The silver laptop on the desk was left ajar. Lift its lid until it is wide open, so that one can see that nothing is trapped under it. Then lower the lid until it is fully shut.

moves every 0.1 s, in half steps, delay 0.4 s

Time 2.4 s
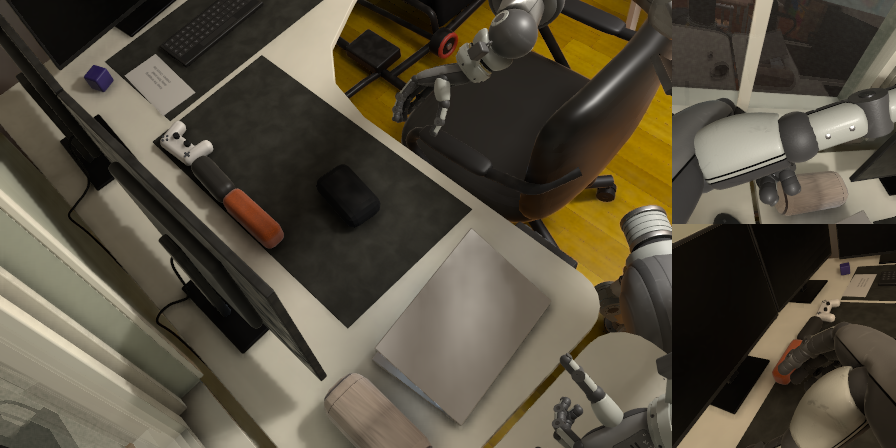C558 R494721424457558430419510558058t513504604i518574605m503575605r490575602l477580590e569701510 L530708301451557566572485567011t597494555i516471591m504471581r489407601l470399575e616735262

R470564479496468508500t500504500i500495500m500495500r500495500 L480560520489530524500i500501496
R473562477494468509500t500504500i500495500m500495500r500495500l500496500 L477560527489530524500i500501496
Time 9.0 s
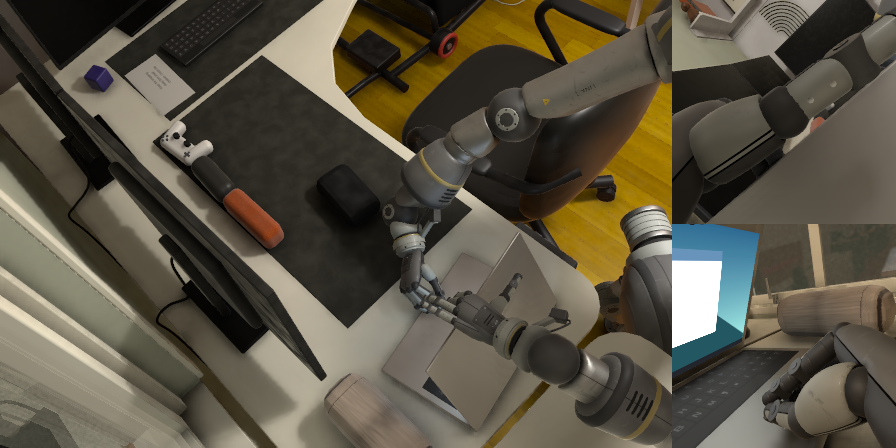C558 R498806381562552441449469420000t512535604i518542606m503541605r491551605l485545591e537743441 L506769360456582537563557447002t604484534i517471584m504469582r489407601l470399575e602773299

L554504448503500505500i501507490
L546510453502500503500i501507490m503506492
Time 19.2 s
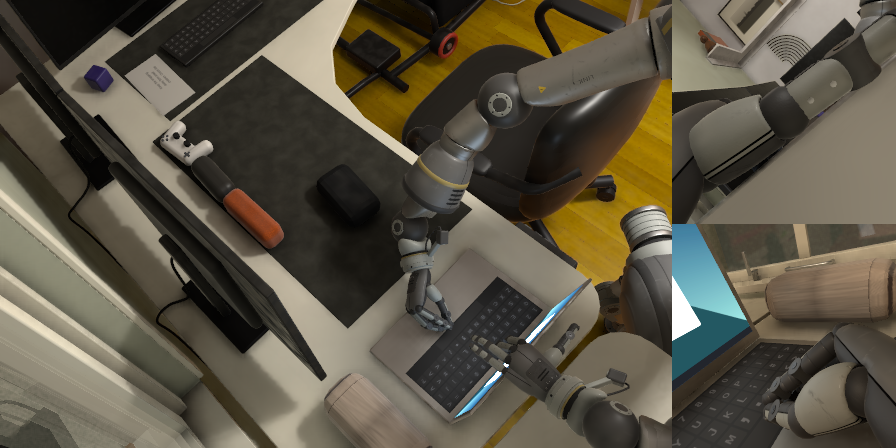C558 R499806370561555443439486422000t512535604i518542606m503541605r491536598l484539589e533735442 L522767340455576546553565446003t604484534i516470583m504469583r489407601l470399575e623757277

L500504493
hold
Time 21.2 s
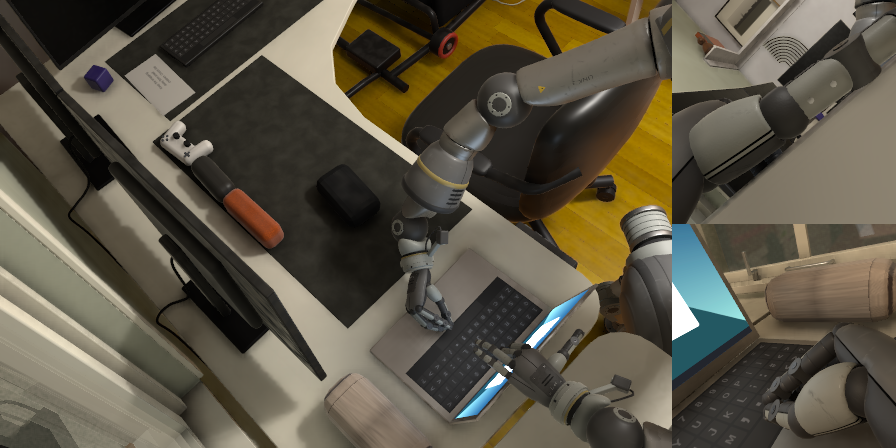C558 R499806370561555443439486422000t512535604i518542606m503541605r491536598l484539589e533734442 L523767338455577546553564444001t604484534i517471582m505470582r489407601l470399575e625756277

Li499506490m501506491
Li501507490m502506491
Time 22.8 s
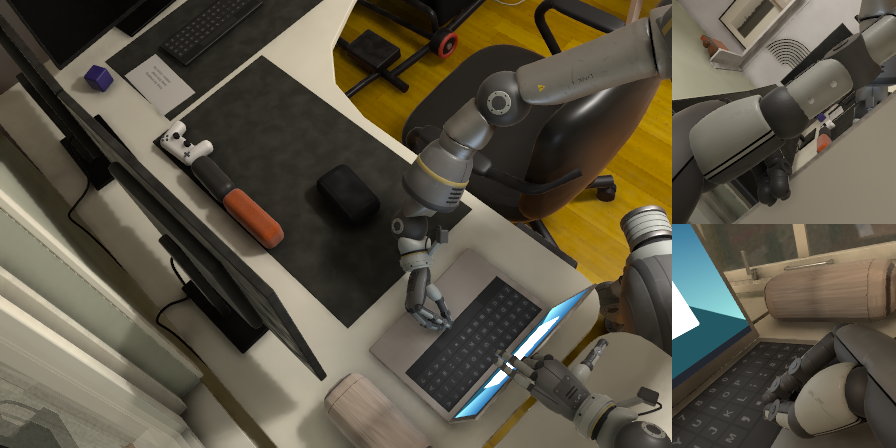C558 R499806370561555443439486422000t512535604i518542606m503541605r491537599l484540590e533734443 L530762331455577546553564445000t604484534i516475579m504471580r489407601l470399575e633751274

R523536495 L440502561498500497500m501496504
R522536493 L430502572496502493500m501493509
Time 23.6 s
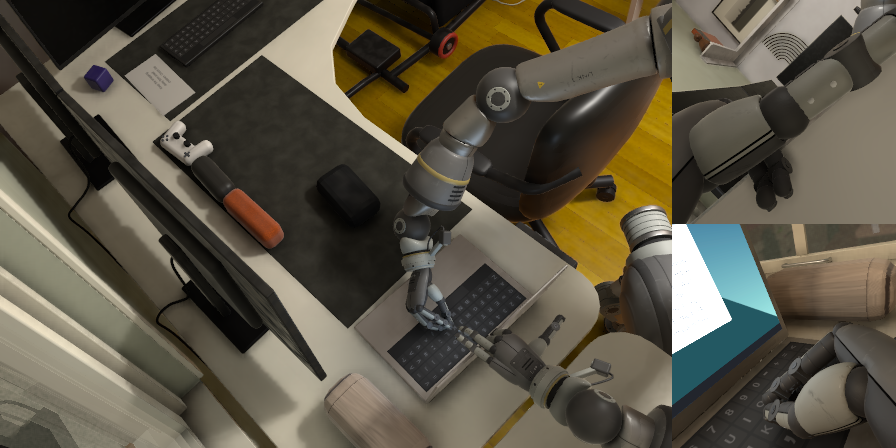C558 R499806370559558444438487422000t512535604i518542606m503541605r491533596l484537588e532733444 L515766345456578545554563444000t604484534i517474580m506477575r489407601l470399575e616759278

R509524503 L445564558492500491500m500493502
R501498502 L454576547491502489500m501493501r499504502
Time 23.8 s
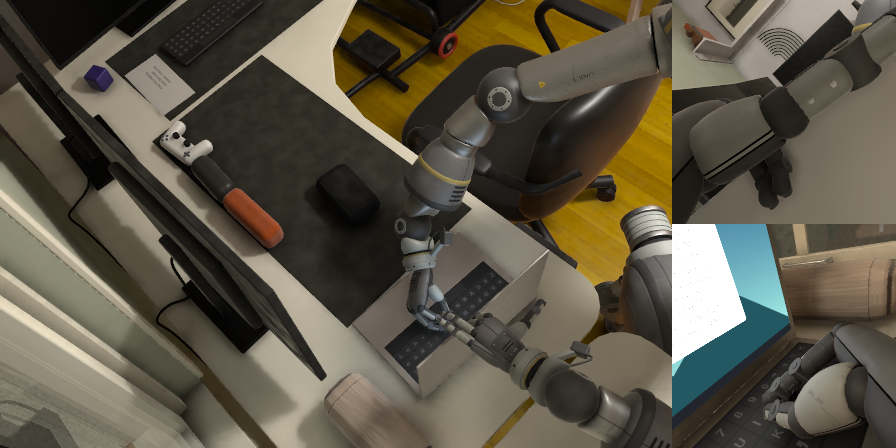C558 R500806370559558443438487422000t512535604i518542606m503541605r491533596l484537588e532733443 L509767352457579543555561442000t604484534i516473580m505473580r489407601l470399575e608762283

R493480507 L464582536491502487500m501493501r498511505
R484478523 L473584525491500487500m501494500r497513507l498500500
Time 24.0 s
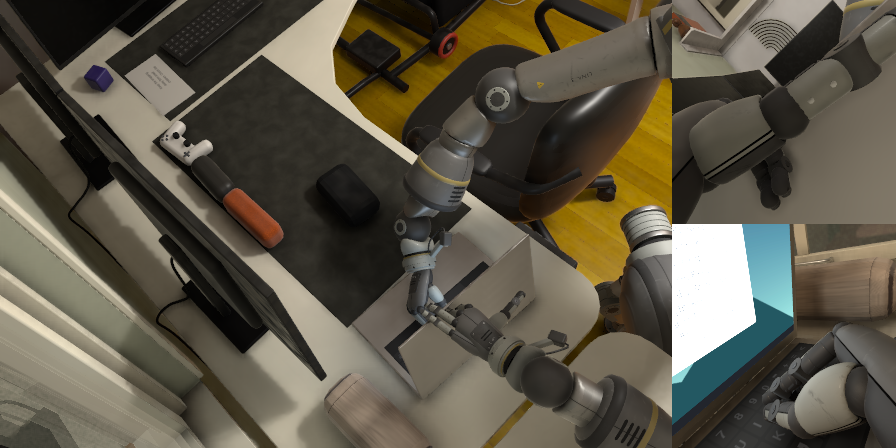C558 R500806370559558443438487422000t512535604i518542606m503541605r491533596l484537588e532733444 L503772359459581542556559442000t604484534i516473580m504473582r490405600l470399575e601767289

R479484548 L481588515493498486500m501497500l496500500
R472492571 L483596511492496484500m501500501
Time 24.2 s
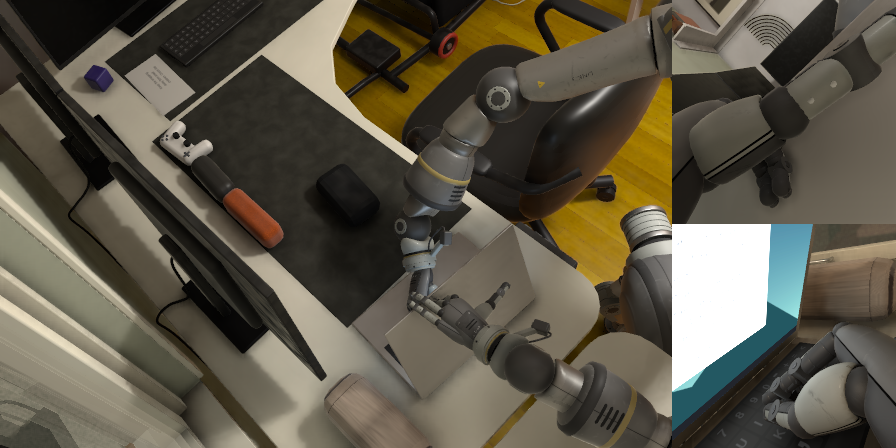C558 R500806370559558444439488422000t512535604i518542606m503541605r491535598l483539589e532733444 L498776364459582540556557441000t604484534i516474580m504471582r490398597l470399575e595769295

R463490586 L484602508493496483500m502503501l497501501
R464484591 L487608506m501505500
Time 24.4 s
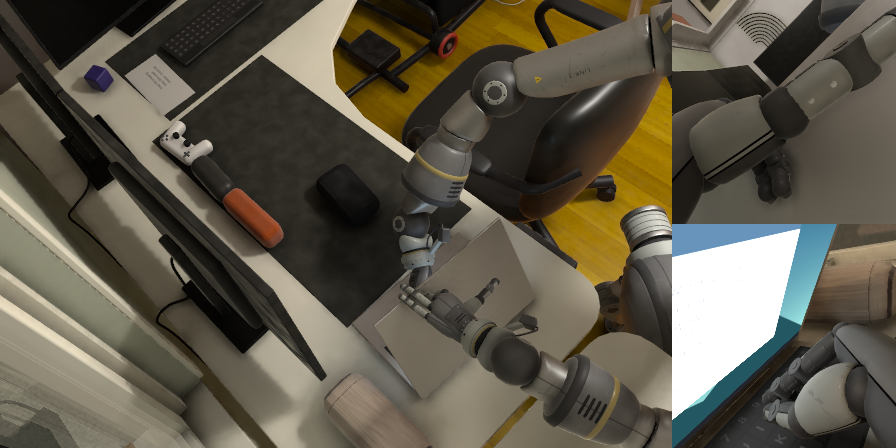C558 R499803371560557444439488422000t512535604i518542606m503541605r490541602l478543592e531730445 L495779368460583539556556439000t604484534i516474580m504469581r489393594l470398574e591770299

R468474586 L491606508i501500500m499504501
R469458580 L494600509i501499502m497501503r501523513l499500500
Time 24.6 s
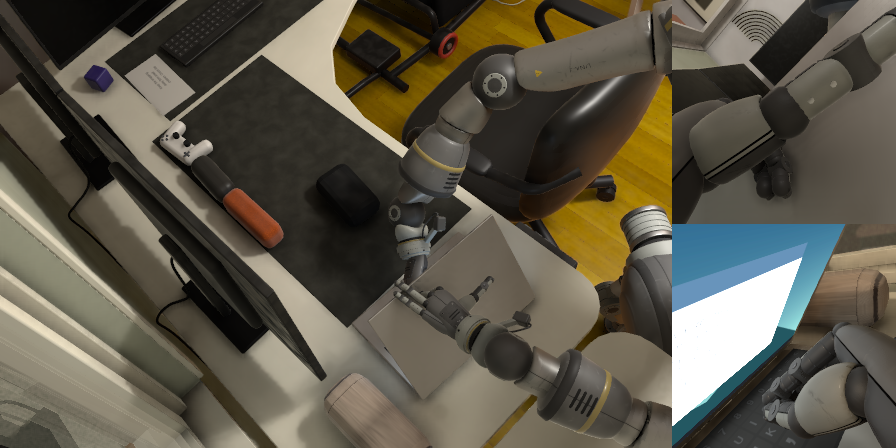C558 R497801377560556444439488422000t512535604i518542606m503541605r490542602l477544592e531729448 L493783370460584538556555438001t604484534i516474580m505468579r488388591l468397572e589771301

R474450565 L497598507i501496505m497497508
R483452543e498456526 L499594503i501494507m498493510r501518509
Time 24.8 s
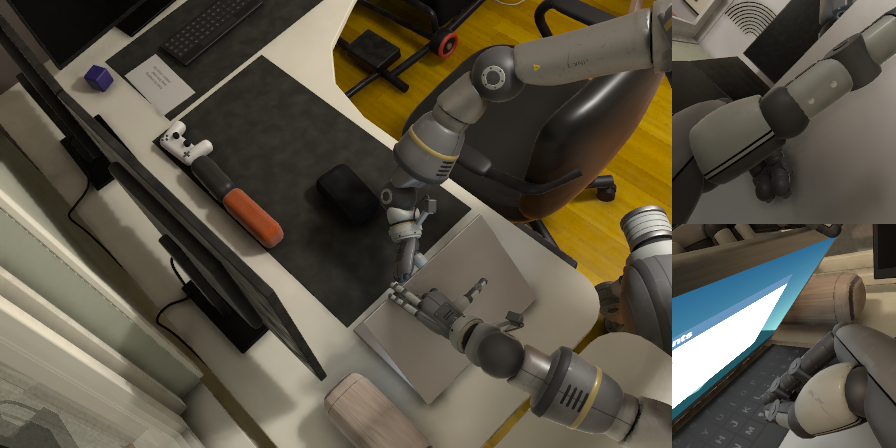C558 R495800384561556444438488422000t512535604i518542606m503541605r490542602l477544592e531728451 L491787371461585536557553437000t604484534i516474580m506471576r487386589l467397572e588771304

R491464523e498464516 L501584502i500493508m499493510r500512505
R495482511 L503570501501500497500i500496506m500492510r499504502
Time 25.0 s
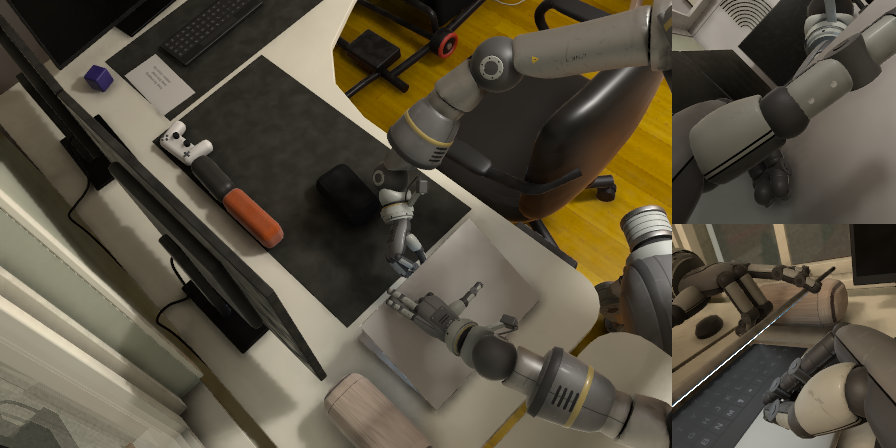C558 R491796396561556444439488422000t512535604i518542606m503541605r490542602l477544592e532726456 L489796372463586536558551437000t604484534i516476577m506475573r486390593l466398574e587772306

L503556501i499500503m501492509
L504546499501500497500i499504500m501494508
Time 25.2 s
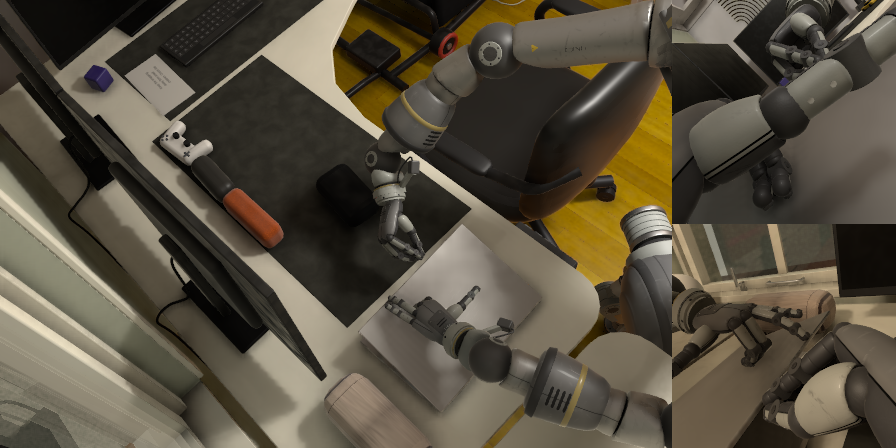C558 R488790402560556444439488422000t512535604i518542606m503541605r490542602l477544592e532722460 L488803373464586535559550437000t604484534i517473580m504474576r486401599l465398573e586773308

L504538499i498506498m501498505
L506536498i498506498m501502503
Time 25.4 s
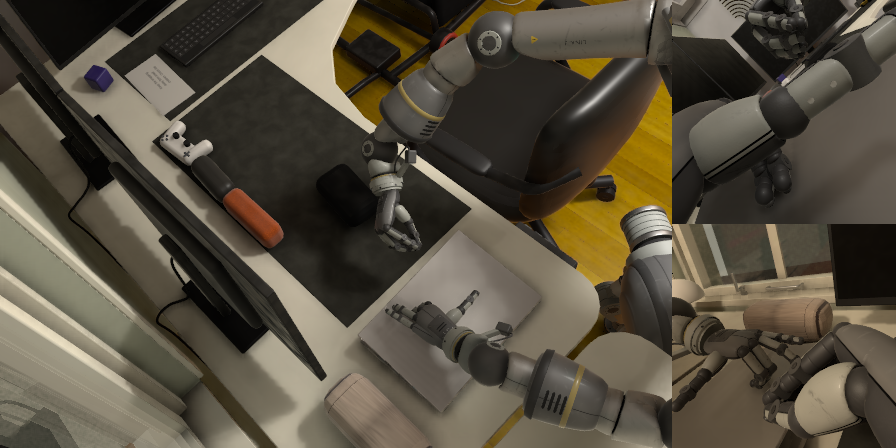C558 R488786404560556444439488422000t512535604i518542606m503541605r490542602l477544592e531718462 L488808373464586536560550437001t604484534i517471581m503471579r486408602l465398573e586773309

Li499506498m502505500
L506536498i501504500m502507499
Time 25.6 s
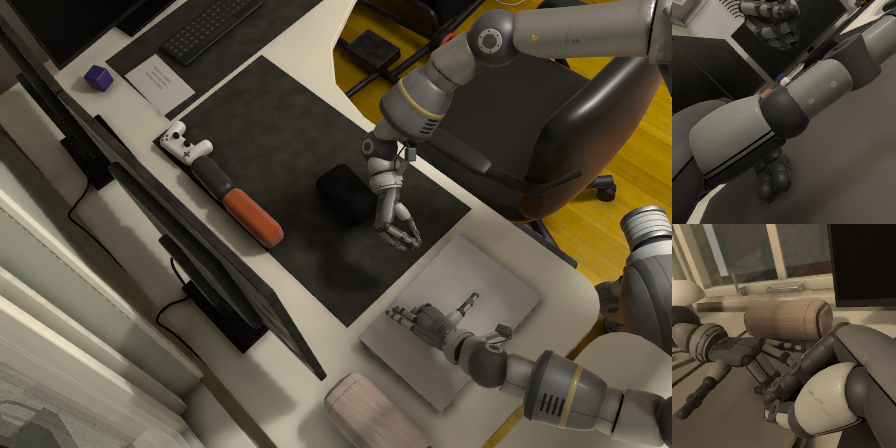C558 R488786404561556444439488422000t512535604i518542606m503541605r490542602l477544592e531717462 L488810373464586536559551438002t604484534i517471581m503468582r486408603l465398573e586773310

L508540497i502501503m503507498
L511544495i502496508m502507498
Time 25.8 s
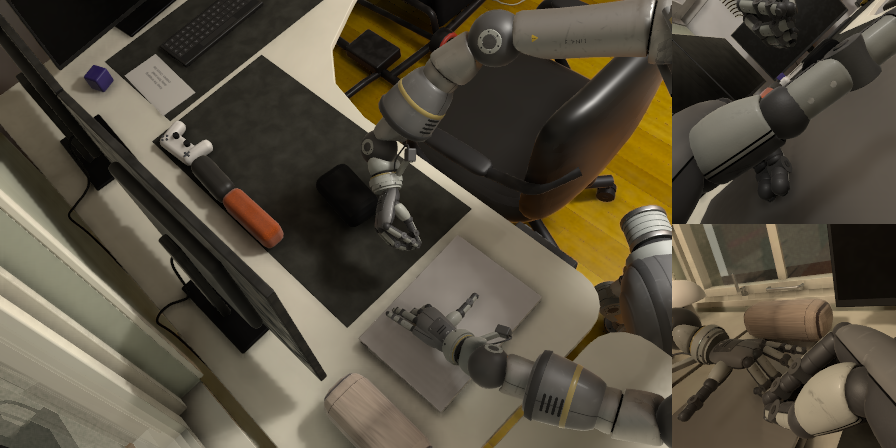C558 R488786404561556444439488422000t512535604i518542606m503541605r490542602l477544592e531717462 L488810373464586536559551438001t604484534i515474578m504468581r486409603l465398573e586774310

L512544497i502493509m500504500
L513540498i501493510m498500504
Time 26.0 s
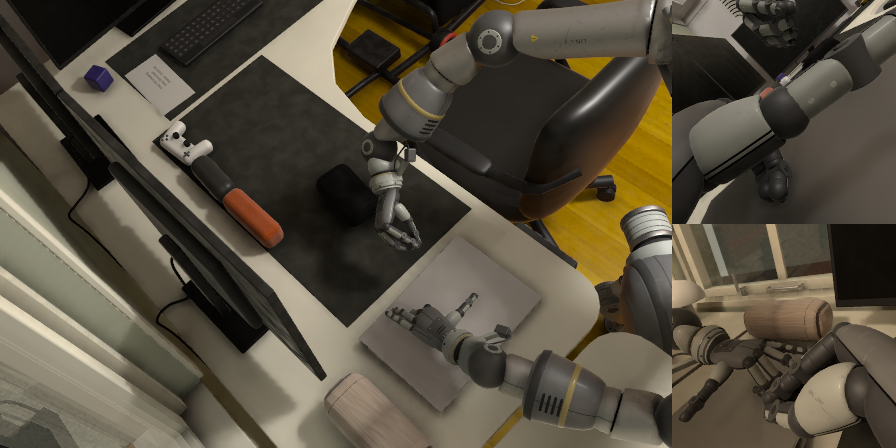C558 R488786404561556444439488422000t512535604i518542606m503541605r490542602l477544592e531717462 L487810374464586536559551438000t604484534i515477576m505470580r486409603l465398573e585774311

L512538500i500493510m497495508
Li499492509m498493510
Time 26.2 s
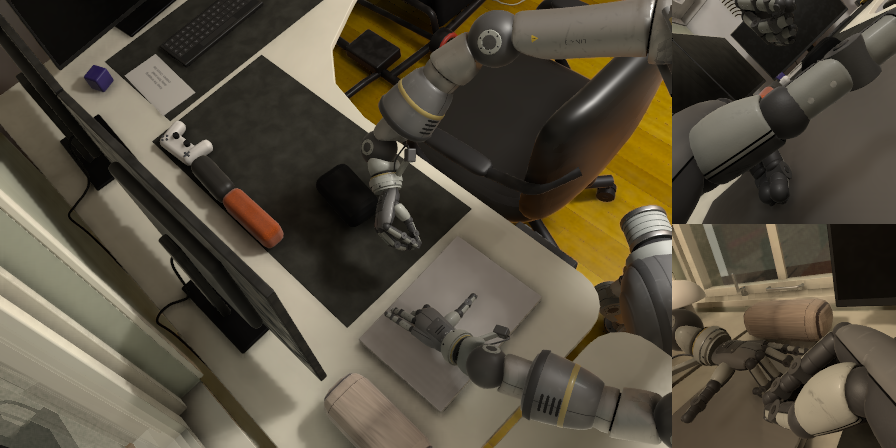C558 R488786404561556444439488422000t512535604i518542606m503541605r490542602l477544592e531717462 L487811374464586536560551438000t604484534i516478576m506473578r486409603l465398573e585774311

Li499492509m499493510
Li499492509m500493510
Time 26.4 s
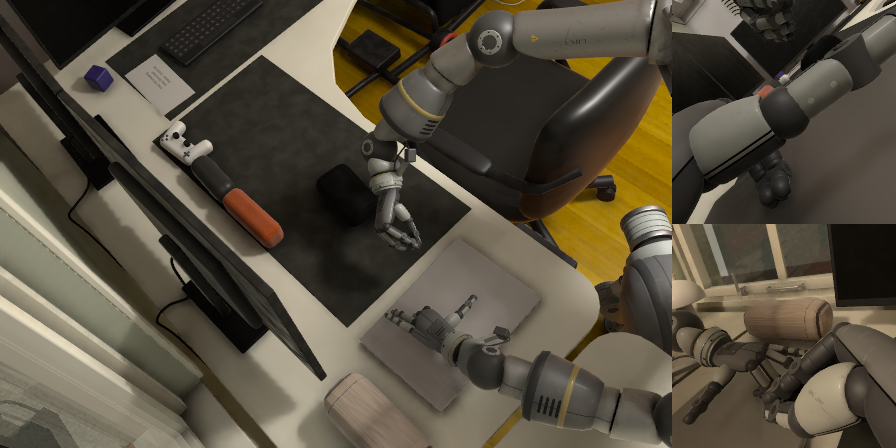C558 R488786404561556444439488422000t512535604i518542606m503541605r490542602l477544592e531717462 L487812373464586536560551438000t604484534i518477576m507475577r486409603l465398573e585774311

Li499494508m500493510
R494508499 Li499497506m500493510
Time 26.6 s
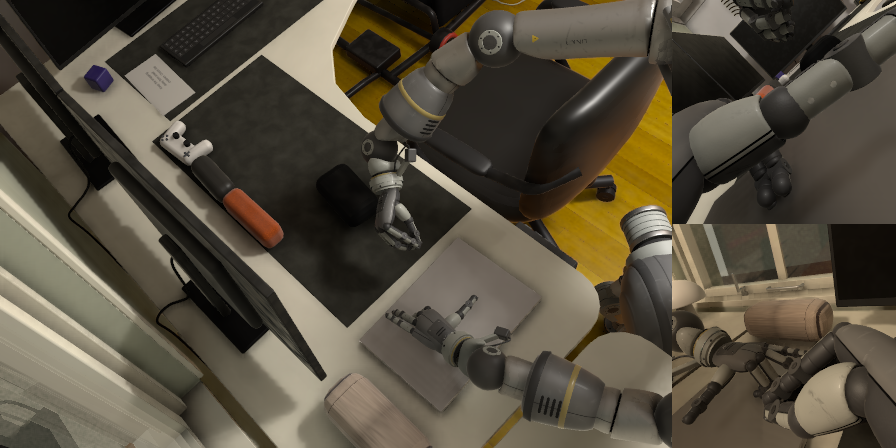C558 R488786404561556444439488422000t512535604i518542606m503541605r490542602l477544592e531717462 L488812373464586536560551438000t604484534i518475577m505474577r486409603l465398573e585774311

R493510500 Li500500504m500492510
Li501504501
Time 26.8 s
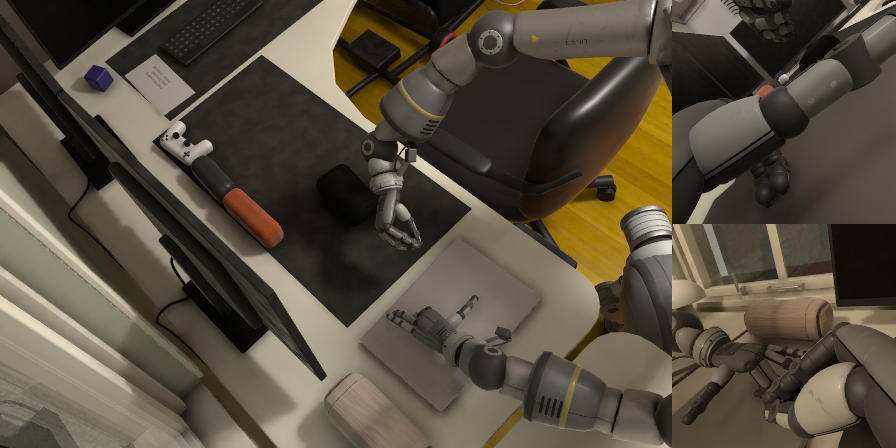C558 R488786404561556444439488422000t512535604i518542606m503541605r490542602l477544592e531717462 L488812373464586536560551438000t604484534i517473577m504472577r486409603l465398573e585774311

Li501506498m501494508
Li501506498m501497506
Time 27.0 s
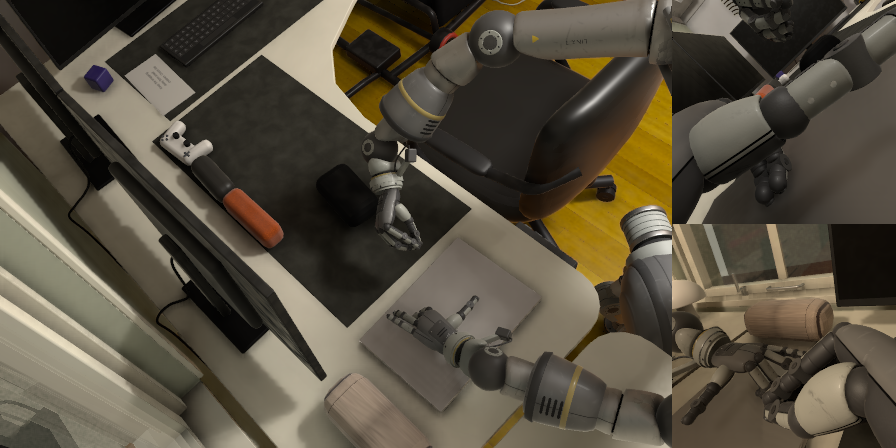C558 R488786404561556444439488422000t512535604i518542606m503541605r490542602l477544592e531717462 L488812373464586536560551438000t604484534i515471578m504472577r486409603l465398573e585774311

Li502506498m501500504
Li502505499m501503502
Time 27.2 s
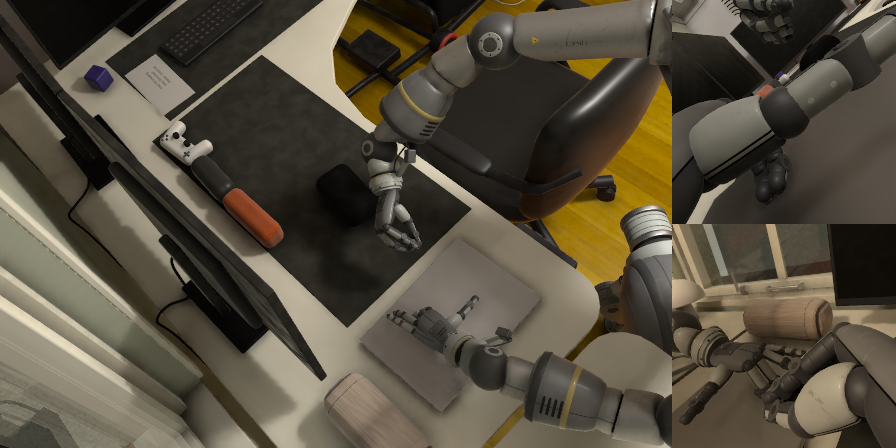C558 R488786404561556444439488422000t512535604i518542606m503541605r490542602l477544592e531718461 L488812373464586536560551438001t604484534i515471578m504470578r486409603l465398573e586774311

Li502502503m501505500
L512538500i500497507m500507498
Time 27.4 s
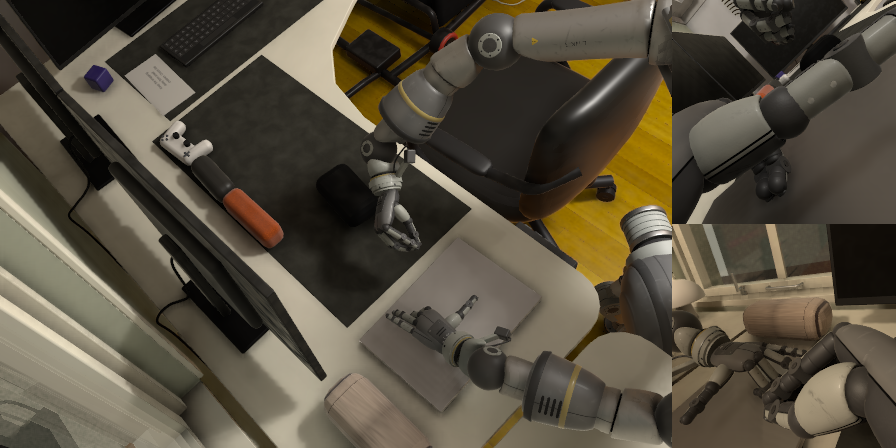C558 R487787404561556444439488422000t512535604i518542606m503541605r490542602l477544592e531718461 L488812373464586536560551438000t604484534i516474576m505468579r486409603l465398573e585774311

L513540498i499494510m498507498
R497504499 L513542498i498493510
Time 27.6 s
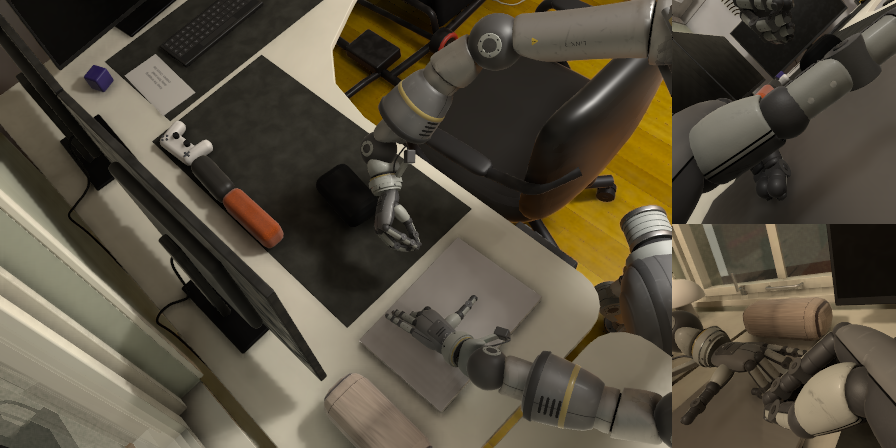C558 R487787404561556444439488422000t512535604i518542606m503541605r490542602l477544592e531718461 L487813373464586536560551438000t604484534i516476573m505468578r486409603l465398573e585774311

L511544498m497506498
L511544498i499493510m498506499
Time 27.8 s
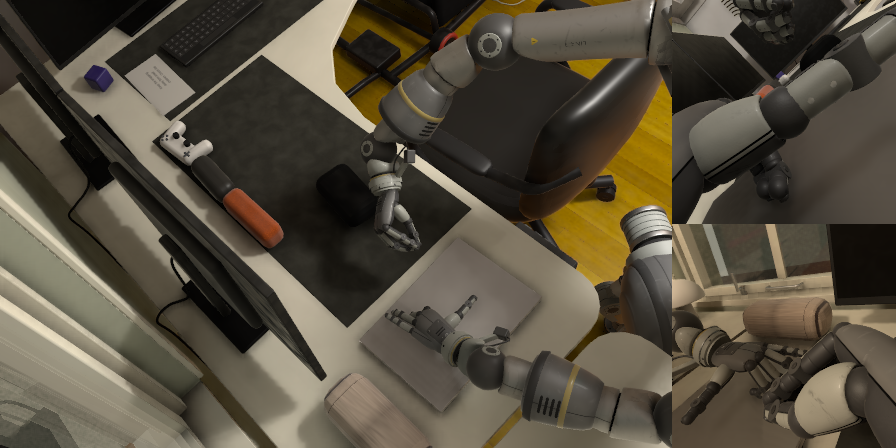C558 R487787404561556444439488422000t512535604i518542606m503541605r490542602l477544592e531718461 L487813373464586536559551438000t604484534i518479572m506470578r486409603l465398573e585774311

Li500493510m500505500
Lm502504500
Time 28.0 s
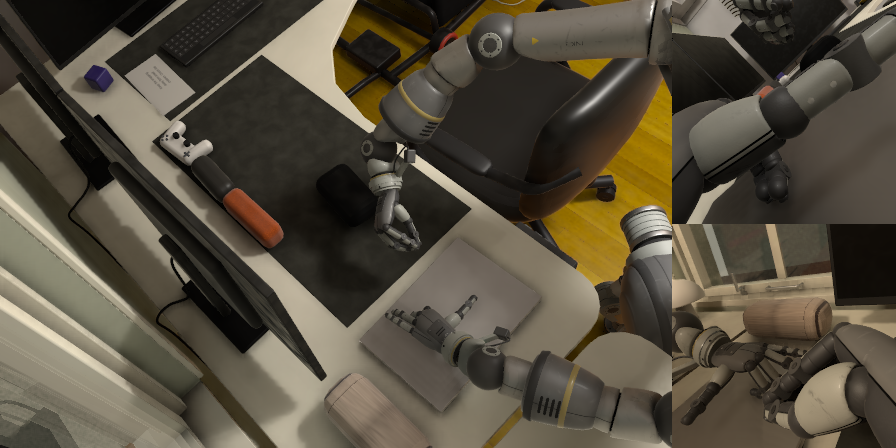C558 R488786404561556444439488422000t512535604i518542606m503541605r490542602l477544592e531718461 L487812373464586536559551438000t604484534i517478573m505471577r486409603l465398573e585774311

Li502493509m502503501
Rr500501500 Li503493509m502502502
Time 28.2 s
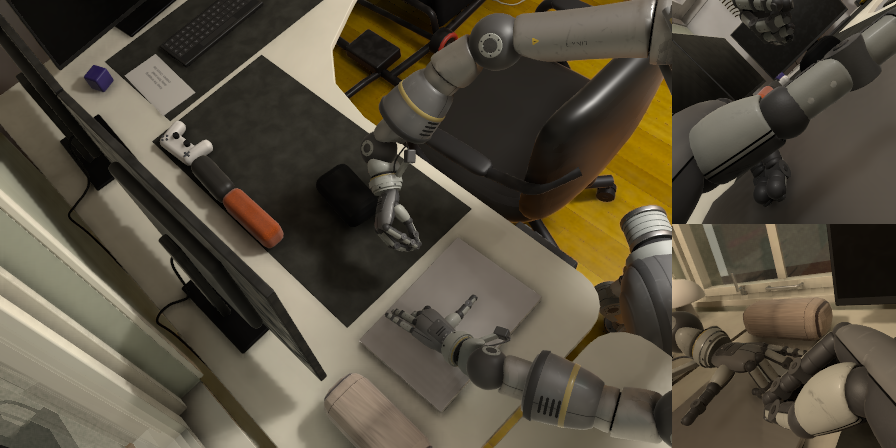C558 R488787404561556444439488422000t512535604i518542606m503541605r490542602l477544592e531718461 L487812374464586536559551438000t604484534i516477573m503472576r486409603l465398573e585774312

R494500499t500494502i500507502m500510503r499510503l497509502 L512534497i502493509m502501503
R496496501t500473503i501526503m499530504r499525505l496527501 L512522497i501495508m502500504
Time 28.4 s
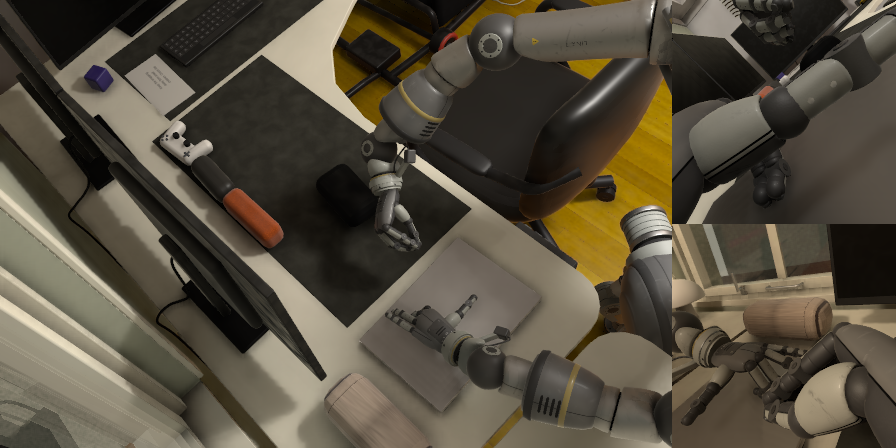C558 R488787404561556444439488422000t512535604i518542606m503541605r490542602l477544592e531718461 L487812374464586536559551438000t604484534i515475575m503472576r486409603l465398573e585774312

R497488499t500458499i500543499m500541501r499541501l499537496 L512496497i501498505m501500504
R497480499t501462497m501537498r501534498 L514464496i501502503m499501504
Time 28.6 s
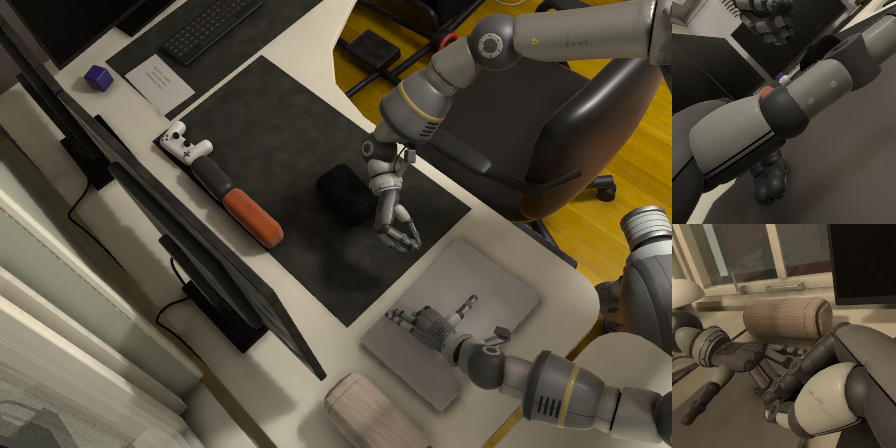C558 R488787404561556444439488422000t512535604i518542606m503541605r490542602l477544592e531718461 L487812374464586536559551438000t604484534i515474575m505472576r486409603l465398573e585774311

R498470501i499523496m501521496l502515495 L515428490i500506499m498500504
R503464501i499511497m501510497r501511497l502510495 L518408481i499504499m498500501e521490470
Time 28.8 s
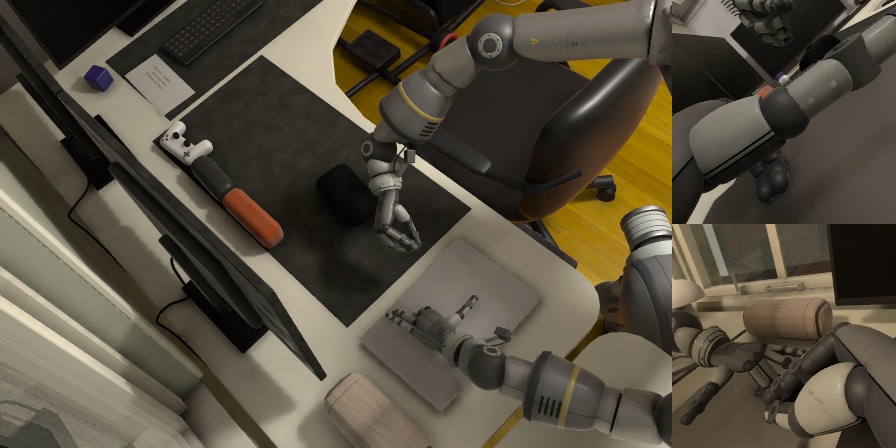C558 R487786404561556444439488422002t512532605i518546607m503546607r489547604l475549593e531718461 L488812373464586536559551437000t604484534i517471578m506471577r486409603l465398573e585774311

R503470501t500497499i500506498 L525420476i499502499m499499499
R500480500 L527436475
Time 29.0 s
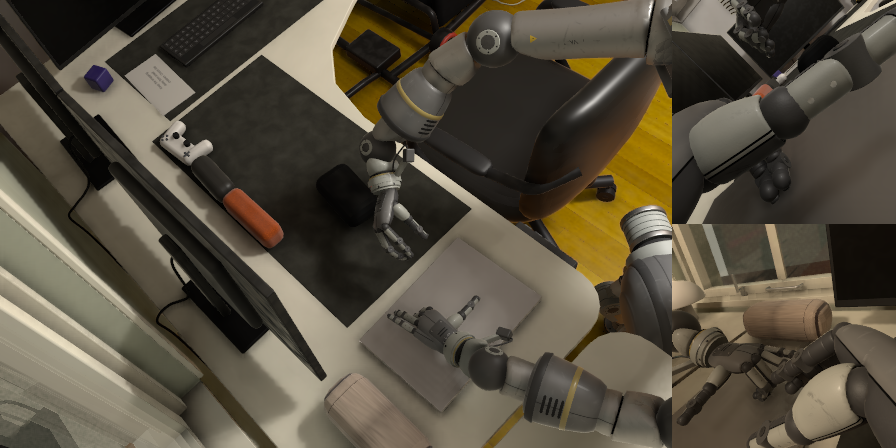C558 R487785404561556444439488422056t512504607i518573608m503574609r488574606l474574592e531717462 L489811373466587535560549437001t604484534i518470581m506472580r486409603l465398573e586774310

R500488500m500501500 L522456478i499499500
R502492499 L516474487
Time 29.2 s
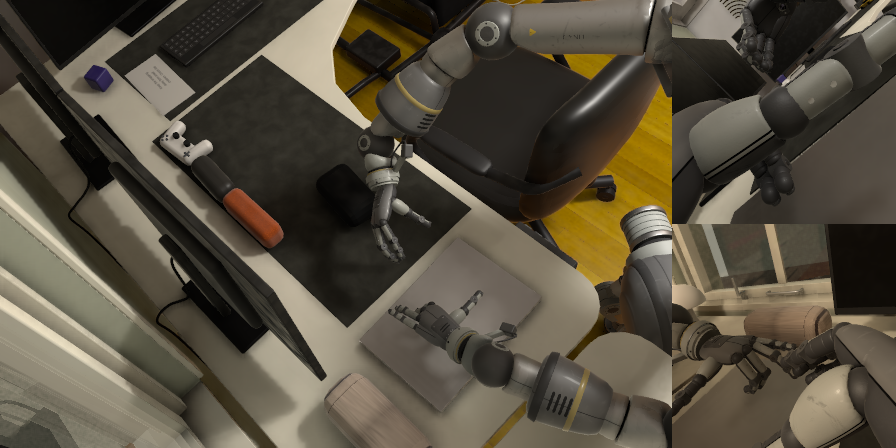C558 R487781404561556444439488422081t513491604i518585606m503587606r489585603l475582589e531714464 L490802371465587536560550437000t604484534i518474581m505472582r486409603l465398573e587773307

L509492492
hold
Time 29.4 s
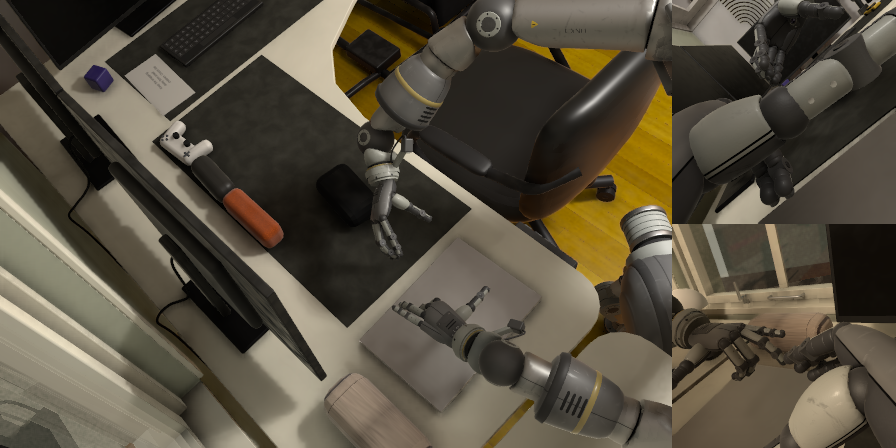C558 R487777404561556444439488422081t513490603i518588605m504589605r489589602l476587586e531710465 L493793369465586536560550437000t604484534i517474580m504471581r486409603l465398573e590772304

L500504500
R500504500
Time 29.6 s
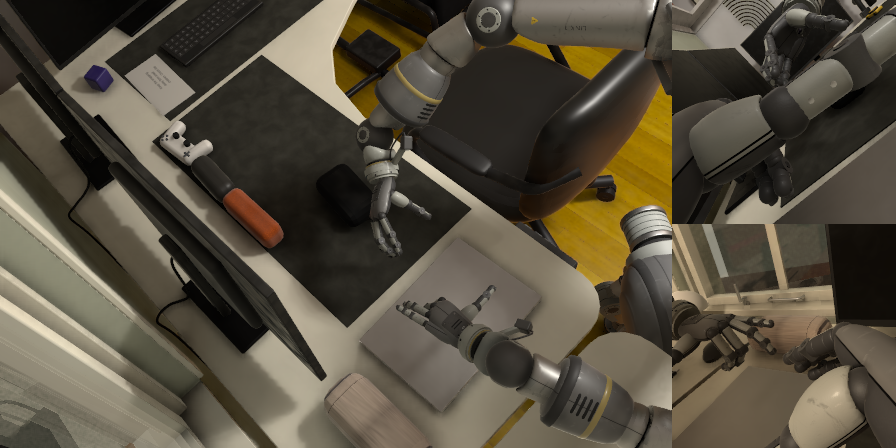C558 R487775404561556444439488422081t513490603i518587605m504590605r489590602l476588585e531709466 L495788367465586536560550438000t604484534i516474580m504471581r486409603l465398573e591771300

hold
hold
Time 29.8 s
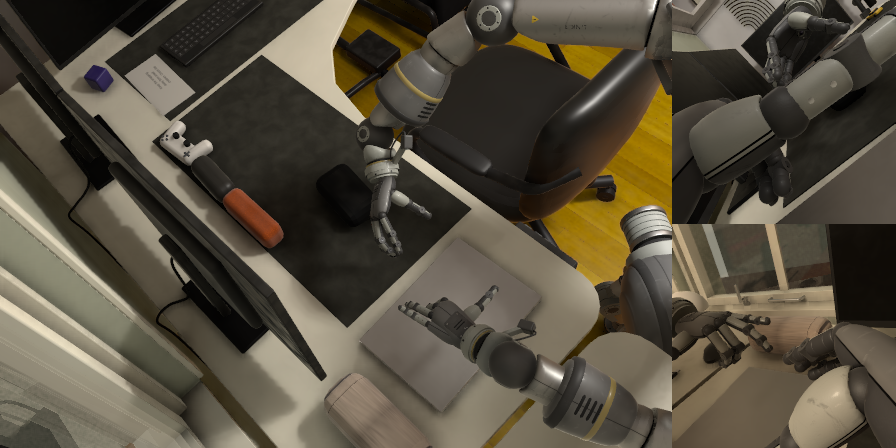C558 R487775404561556444439488422081t513490603i518587605m504590605r489590602l476588585e531708466 L496788366465586536560550438000t604484534i516474580m504471581r486409603l465398573e592771299

R503504501 L500506500
R506504501 L500508500
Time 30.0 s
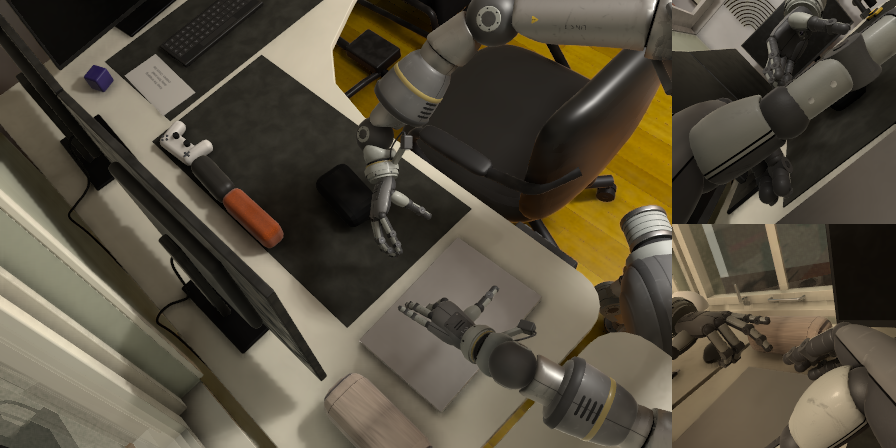C558 R487775404561556444439488422081t513490603i518587605m504590605r489590602l476588585e531708466 L496787366465586536560550438000t604484534i516474580m504471581r486409603l465398573e592771299

hold
hold
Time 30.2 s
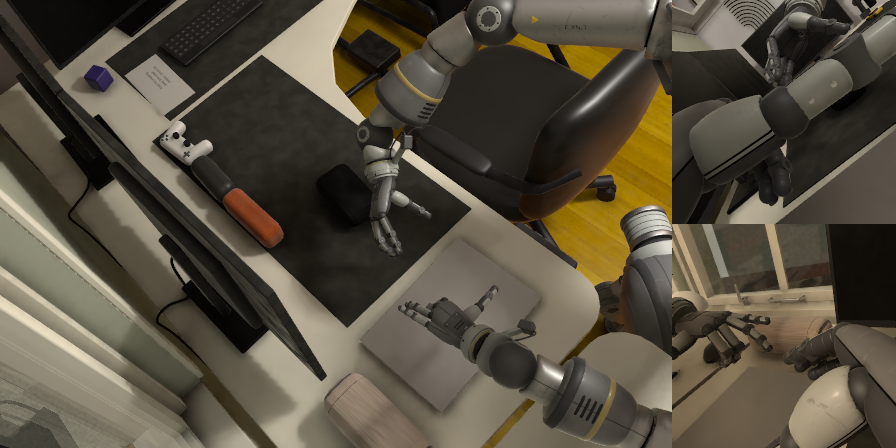C558 R487775404561556444439488422081t513490603i518587605m504590605r489590602l476588585e531708466 L496787366465586536560550438000t604484534i516474580m504471581r486409603l465398573e592771299

hold
hold
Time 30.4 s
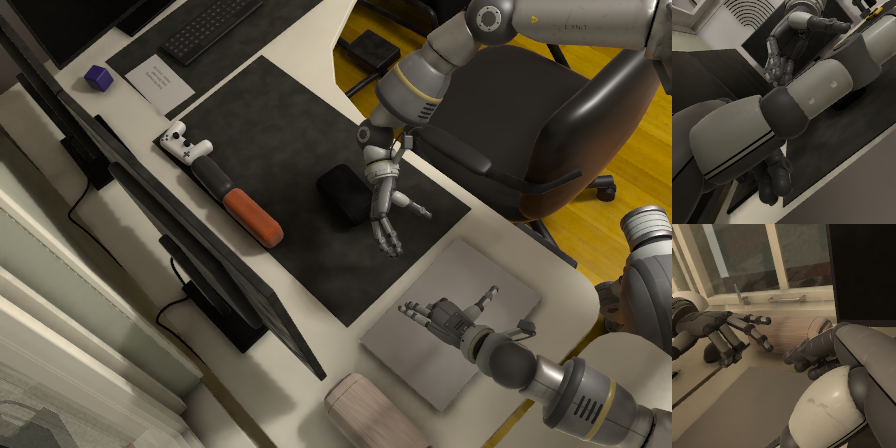C558 R487775404561556444439488422081t513490603i518587605m504590605r489590602l476588585e531708466 L496788366465586536560550438000t604484534i516474580m504471581r486409603l465398573e592771299

hold
hold
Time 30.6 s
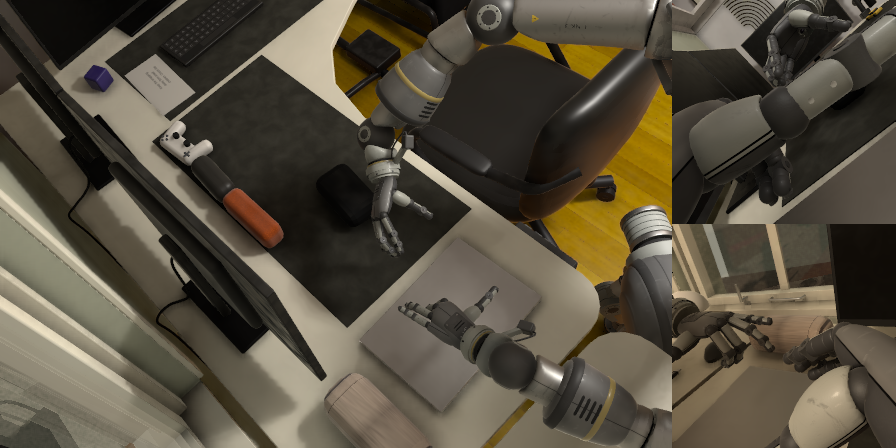C558 R488775404561556444439488422081t513490603i518587605m504590605r489590602l476588585e532708466 L496788366465586536560550438000t604484534i516474580m504471581r486409603l465398573e592771299

hold
hold
